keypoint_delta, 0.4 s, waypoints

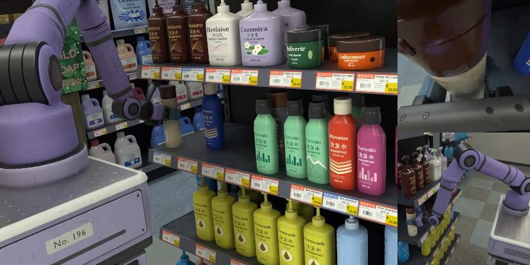R -139 361 1589, 68 33 66, 69 0 -72, 55. Camera 1251, -3 27 96, 99 10 0

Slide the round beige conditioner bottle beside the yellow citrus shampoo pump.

R498488498506500493494500505
